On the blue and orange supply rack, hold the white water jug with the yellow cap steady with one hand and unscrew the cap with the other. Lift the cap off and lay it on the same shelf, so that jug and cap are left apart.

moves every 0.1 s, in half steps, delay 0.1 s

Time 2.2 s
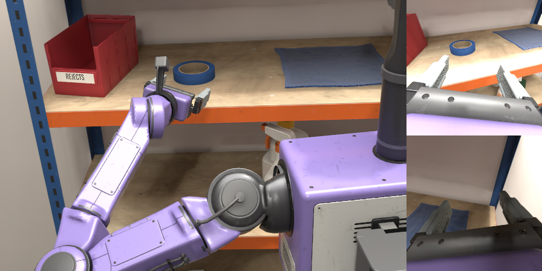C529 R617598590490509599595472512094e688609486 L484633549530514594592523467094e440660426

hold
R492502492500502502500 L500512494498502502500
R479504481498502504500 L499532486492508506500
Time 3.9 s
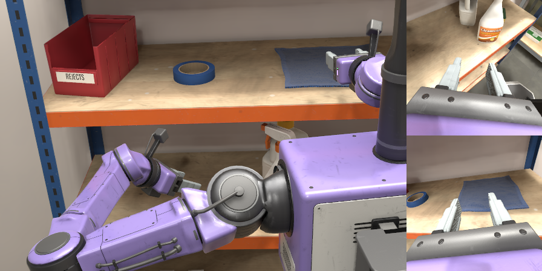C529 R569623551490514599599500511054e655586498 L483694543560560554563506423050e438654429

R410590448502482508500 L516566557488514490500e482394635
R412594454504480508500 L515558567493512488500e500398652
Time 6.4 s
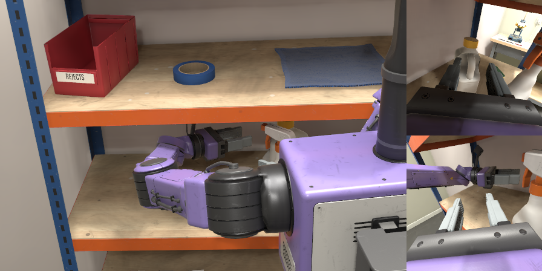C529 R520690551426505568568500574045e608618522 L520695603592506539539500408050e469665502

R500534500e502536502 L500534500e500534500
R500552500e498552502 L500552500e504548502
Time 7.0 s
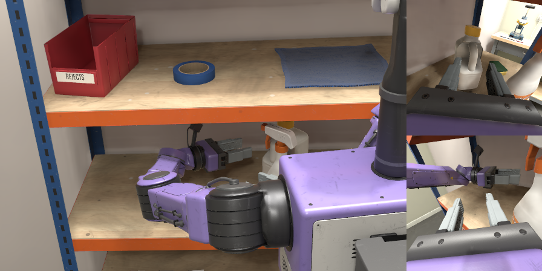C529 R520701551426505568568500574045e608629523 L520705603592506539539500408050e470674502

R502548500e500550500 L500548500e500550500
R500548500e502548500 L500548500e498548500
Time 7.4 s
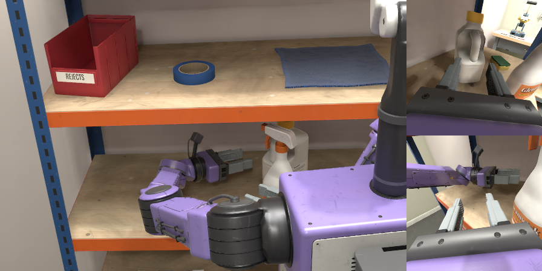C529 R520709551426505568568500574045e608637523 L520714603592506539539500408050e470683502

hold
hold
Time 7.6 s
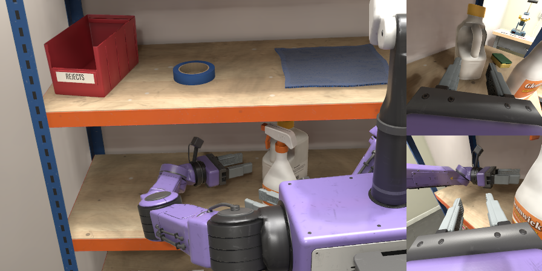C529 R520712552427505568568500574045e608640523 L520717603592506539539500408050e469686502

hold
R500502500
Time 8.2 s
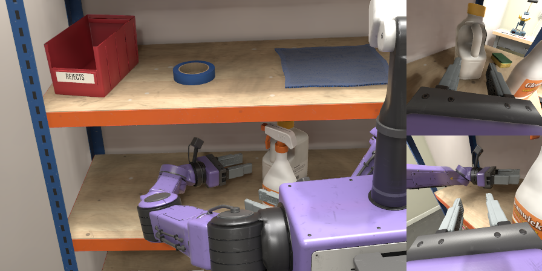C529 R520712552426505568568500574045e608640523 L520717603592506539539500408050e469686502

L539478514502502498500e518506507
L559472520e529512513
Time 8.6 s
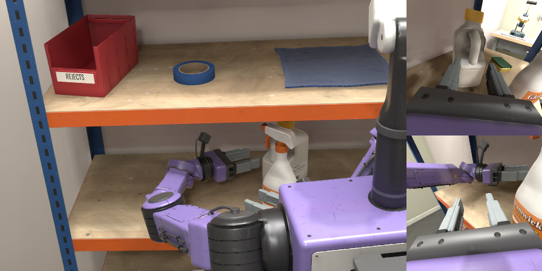C529 R520712552426505568568500574045e608640523 L527713605592505538538500408050e472687503

L577490529e561510527
L569496527500500500500e563502527
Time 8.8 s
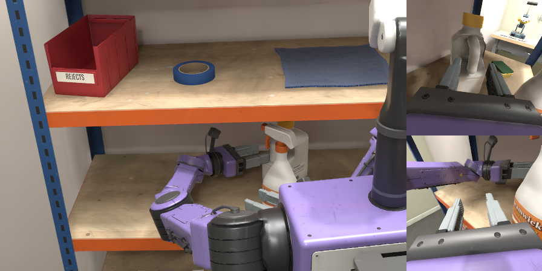C529 R520712552427505568568500574045e608640523 L534711608592505538538500407050e476688505

L555498522e553496522
L541498518e543494518
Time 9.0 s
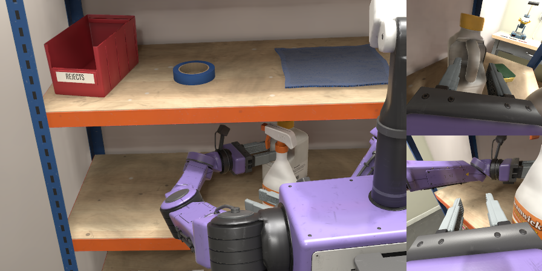C529 R520712552427505568568500574045e608640523 L539711610592505538538500407050e482689507

L528498511
hold
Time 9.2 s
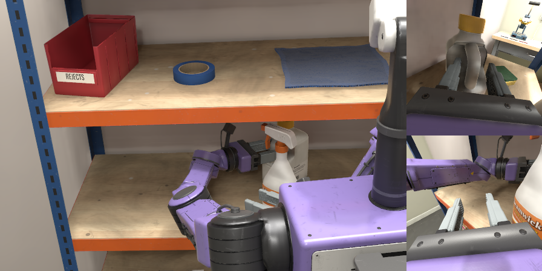C529 R520712552427505568568500574045e608640523 L543711612592505538538500407050e486688509

hold
L500502500500500500470
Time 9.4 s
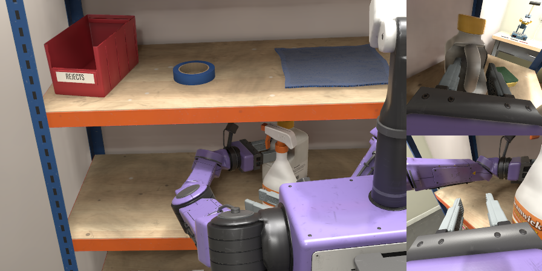C529 R520712552426505568568500574045e608640523 L544711612592505538538500407050e487688510

hold
hold
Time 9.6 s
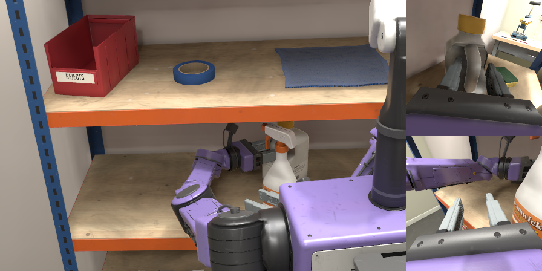C529 R520712552426505568568500574045e608640523 L544711612592505538538500408032e488688510

hold
hold
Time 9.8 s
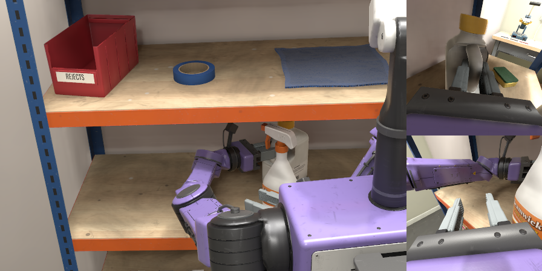C529 R520712552426505568568500574045e608640523 L544711612592504538538500408024e488688510

L502500500500500502494
hold
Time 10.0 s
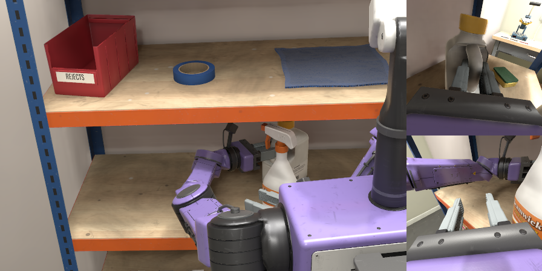C529 R520712552426505568568500574045e608640523 L544711612592504538538500408024e488688510

hold
hold
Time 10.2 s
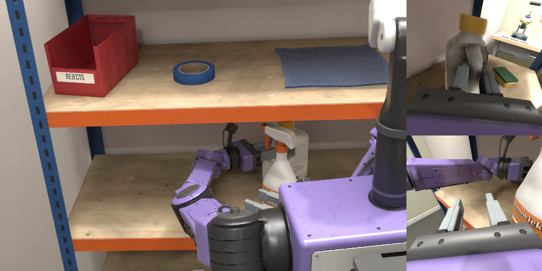C529 R520712552426505568568500574045e608640523 L544711612592505538538500408024e488688510

L484500493502496500500
L466502489502488500500
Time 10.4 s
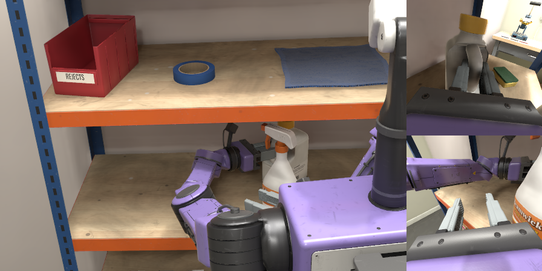C529 R520712552426505568568500574045e608640523 L544711612592505538538500408024e488688510

L437502477500478500500
L415502466500468502500
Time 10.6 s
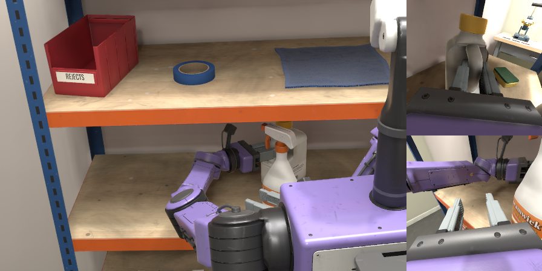C529 R521712552427505568568500574045e608640523 L542711612591504542542500409024e484690508

L402502456500460502500
R498500500 L400502452500456502500
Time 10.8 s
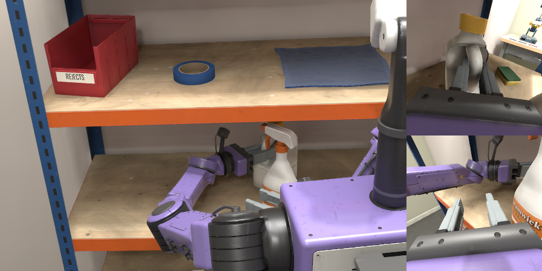C529 R521712552426505568568500574045e608640523 L535711609586504551551500414024e474693502

L406502450500454500500
R502500500 L410500448500452500500
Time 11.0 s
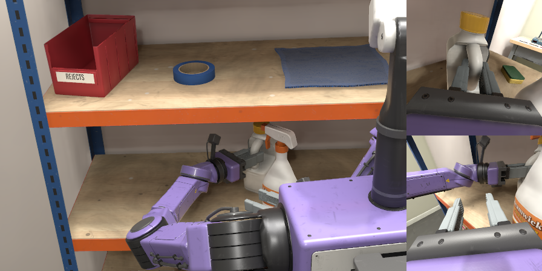C529 R520712552426505567568500574045e608640523 L526711605578504562562500421024e464695493

L416500446498452500500e438522393
L418500445498452500500e452522398
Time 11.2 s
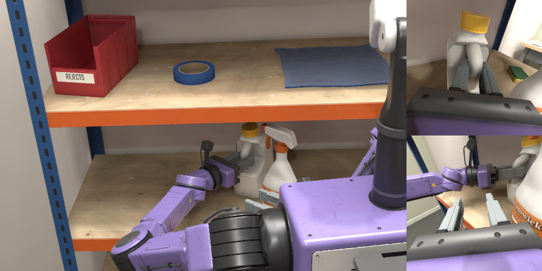C529 R521712552426505567568500574045e608640523 L519711601569504573573500431024e457697484

L422500445498452500500e464520404
L426502445500452500500
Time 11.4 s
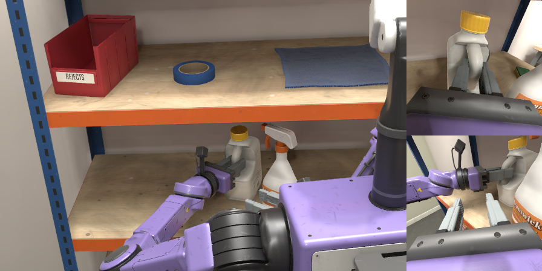C529 R521712552426505568568500574045e608640523 L513711596558505582582500442024e453699475

L430502445500452500500
L434502445500454500500e469482433
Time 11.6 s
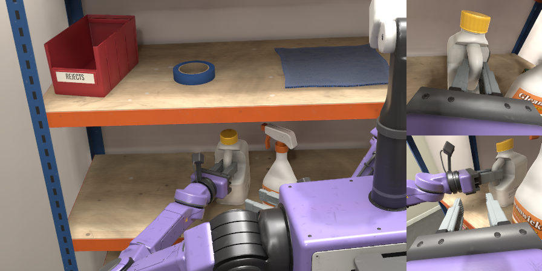C529 R521712552426505568568500574045e608640523 L507711592545505589589500455024e450701467

L440502449500458500500e468470451
L450502456500464500500e471466465
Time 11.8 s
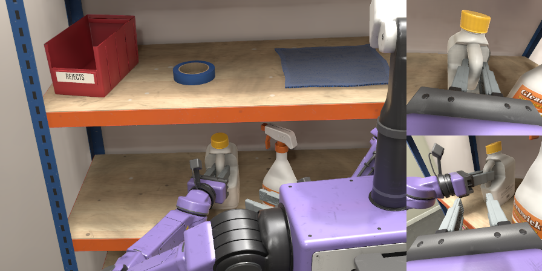C529 R521712552426505568568500574045e608640523 L501711587533505594594500467024e448700461

L461502466500472500500e479472477
L471502475500480500500e487480483
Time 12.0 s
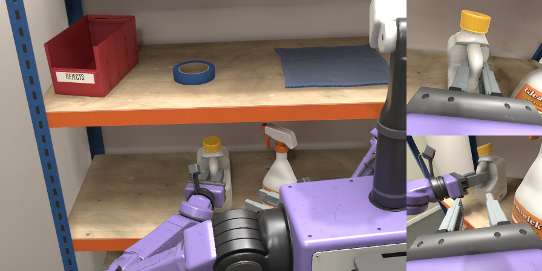C529 R521712551426505568568500574045e608640523 L497711583523505597597500477024e445697458

L483502483500488500500e492488490
hold
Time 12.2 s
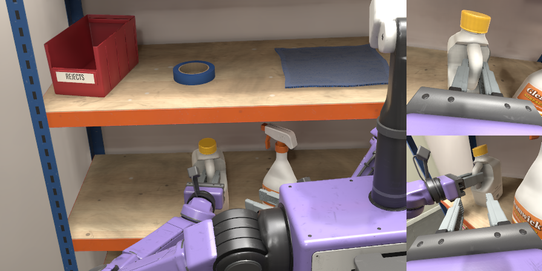C529 R521712552426505568568500574045e608640523 L495711582517504598598500483024e444695456

hold
hold
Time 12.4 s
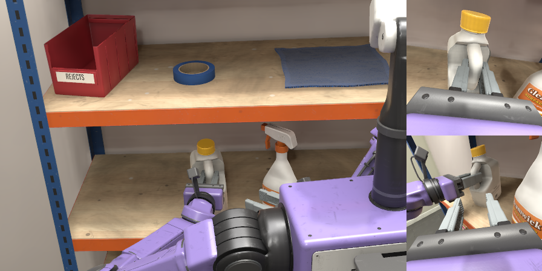C529 R521712552426505568568500574045e608640523 L495711581516504599599500484024e443694456

L498502506
L499502514
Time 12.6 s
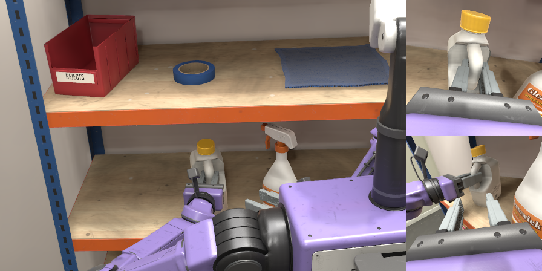C529 R521712552426505568568500574045e608640523 L495711581516504599599500484024e443694456

L499502518e503498518
L499502518500498500526e501496518
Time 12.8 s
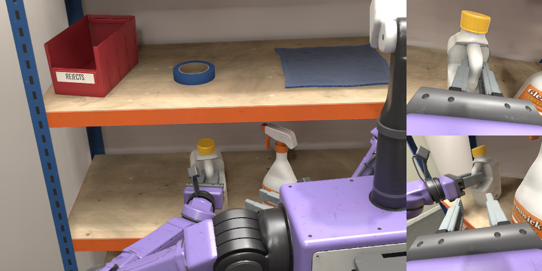C529 R521712551426505568568500574045e608640523 L495711582516505599599499484024e443694457

hold
L500500506
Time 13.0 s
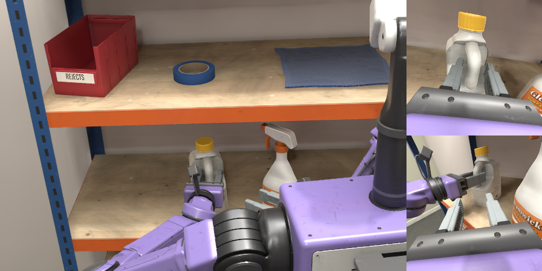C529 R521712552426505568568500574045e608640523 L495712584516505599599499484050e444694458

hold
hold
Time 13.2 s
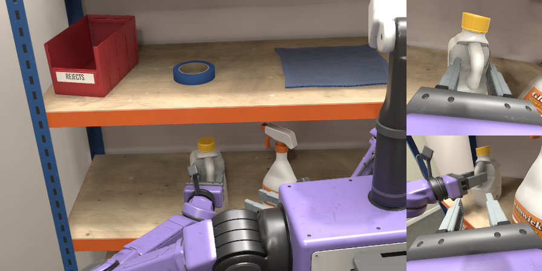C529 R520712552426505568568500574045e608640523 L494712584515505599599499485050e443694459

R500500500
hold
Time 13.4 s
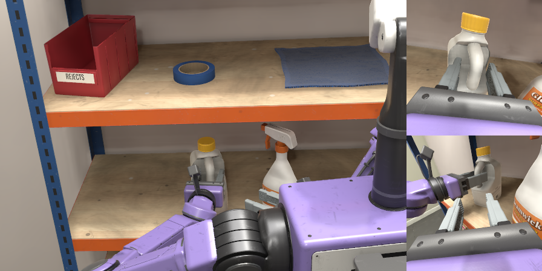C529 R520712551426505568568500574045e608640523 L495712584515505599599499485050e444694459

hold
hold
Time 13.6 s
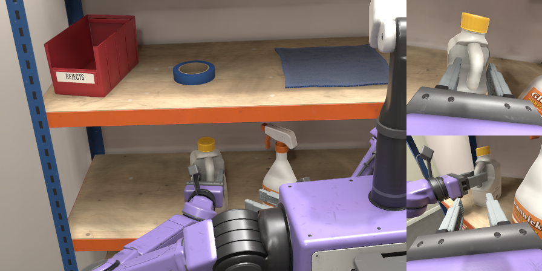C529 R520712552427505568568500574045e608640523 L495712584515505599599499485050e444694459

hold
L497496484e490484492
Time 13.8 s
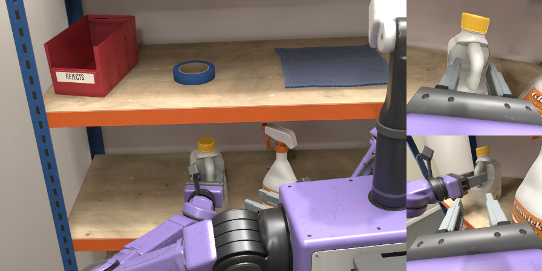C529 R520712552427505568568500574045e608640523 L495712584515505599599499485050e444694459

L491490470502504500500e479464481
L482476461504514500500e467436471
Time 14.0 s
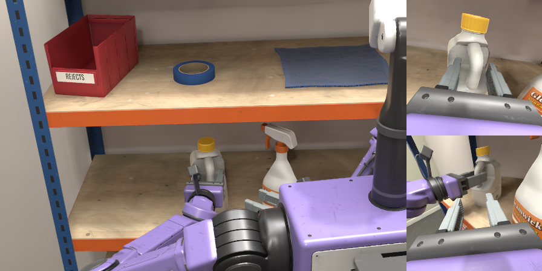C529 R520712552427505568568500574045e608640523 L494711583515505599599499485050e443694459

R500498500 L476460463506528500500e463418466
R494498508 L473454475506534498500e471426471
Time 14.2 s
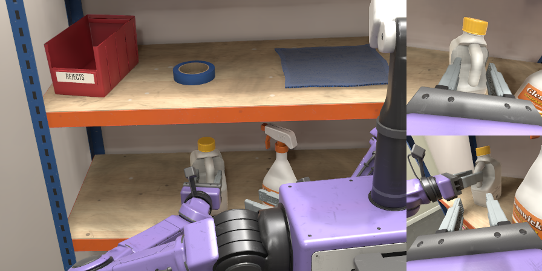C529 R520712552426505568568500574045e608640523 L493709580519503598598500481050e441689457

R487500517500502500500 L474458489504534498500e481446479
R479500527 L478464501502532498530e490464494
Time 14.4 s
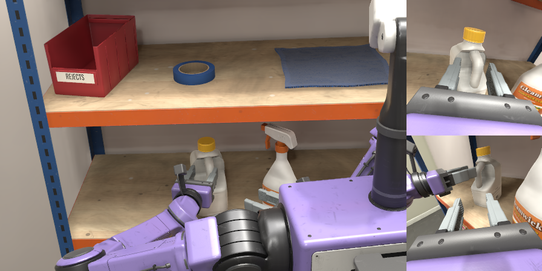C529 R520712552426505568568500574045e608640523 L490705577530501596596500470050e438682454

R470498537500504500500 L480468509502530500500
R464496543500504500500 L481470513502530500500
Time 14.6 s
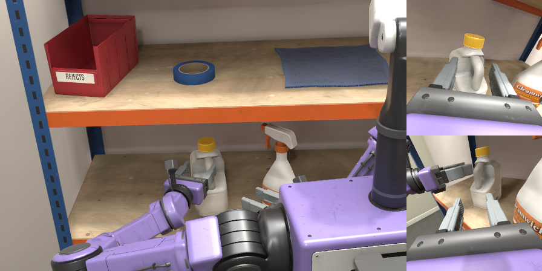C529 R518712555427505568568500573045e608641523 L489702578538500592592499462077e437678453

R456496548500504500500 L485472517502532500500
R452498556500504500500 L487472521502536500500
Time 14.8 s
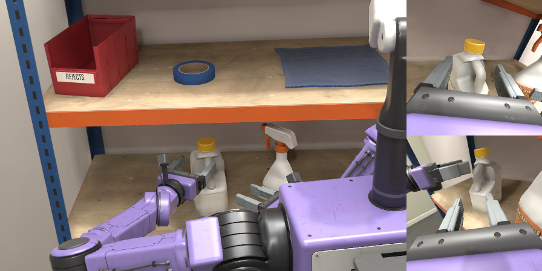C529 R515711558428505569569500572045e607642523 L487699579546499589589500454080e436676453

R445498564500506500500e490544506 L493474524500540500500
R443498566498506500500e490556508 L497478526498542500500
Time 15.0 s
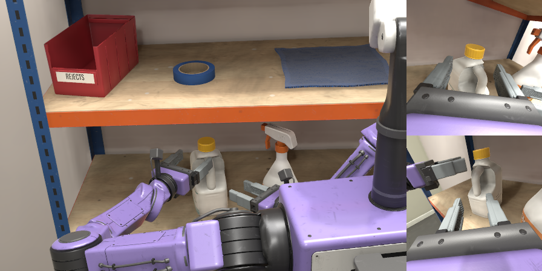C529 R510711563429505570570500571045e605645523 L486697581555498584584501445080e436674456

R441498566498506500500e488560505 L501484528498544500500
R441498566500504500500e488562502 L505488528498544500500
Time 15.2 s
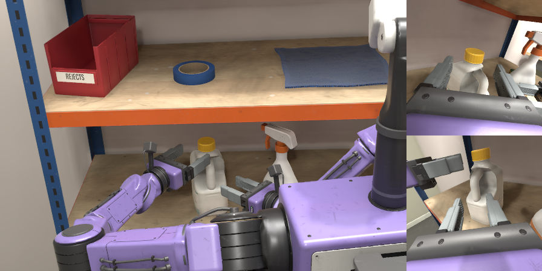C529 R505711569430505571572500570045e604649523 L485695583565499576576500435080e437674460

R445500562500504500500e480562497 L507490526498542500500
R452500556e478554495 L509492524498542502500
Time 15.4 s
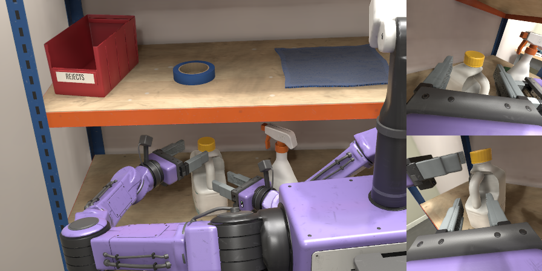C529 R500711575431505572572500569045e603654524 L486694586574499567567500426080e438674466

R460500544 L511494522500542502500
R471500533e488542494 L513498519500542500500
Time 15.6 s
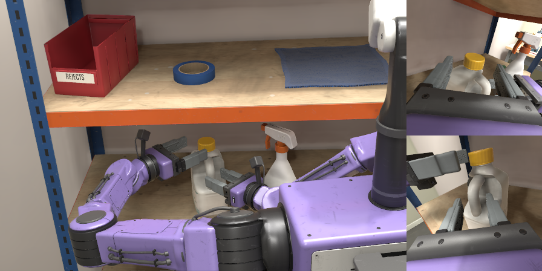C529 R496711579432505573573500568045e601659523 L486693588582499558558500418080e441675472

R481500521500500500474 L513498517500538500500
L511498512500530500500
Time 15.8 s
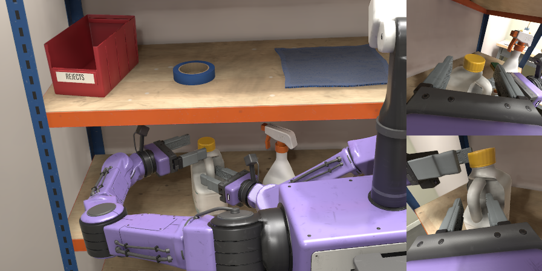C529 R493711582432506573573500568045e599663522 L487693589588499547547500412080e445676480

L508500506500520502500
hold
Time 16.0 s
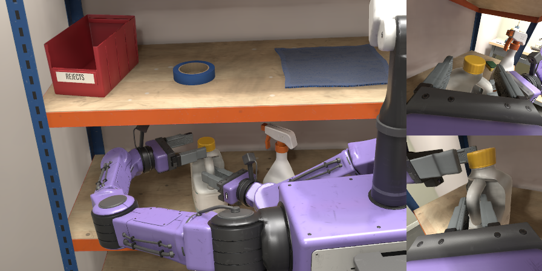C529 R493711583432505573573500568025e599665522 L488693591592499539539500408080e449677487

L500500500500504500500
R500500500500500500492
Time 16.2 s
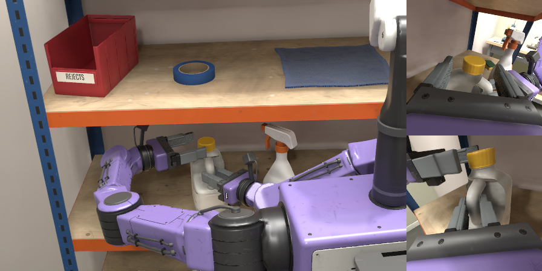C529 R493711583432505573573501568025e599665522 L488693591593500537537500407080e451677489

hold
hold
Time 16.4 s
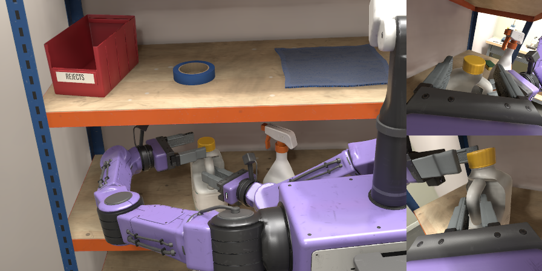C529 R493711583432505573573501568025e599665522 L488693591593500536536500407080e452677490

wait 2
L518500505500506500500
L534500509500514500500
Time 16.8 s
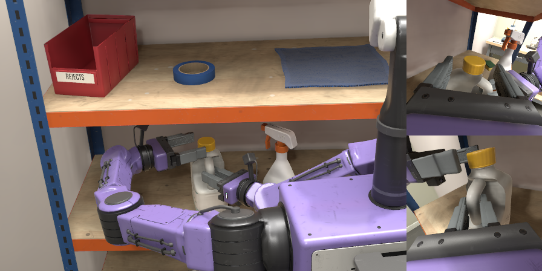C529 R493711583432505573573501568025e599665522 L488693591593500536536500407080e452677490

L548498512500518500500
L547498514500518500500
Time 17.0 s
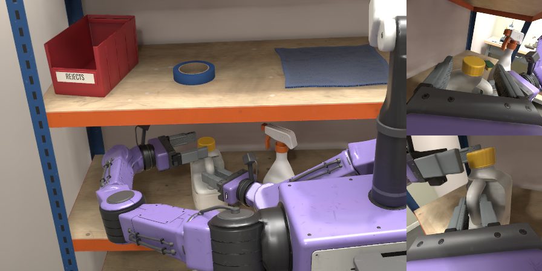C529 R493711583432506573573501568025e599665522 L490693591594499533533500406080e454677492

L534498509500512502500
L518498505
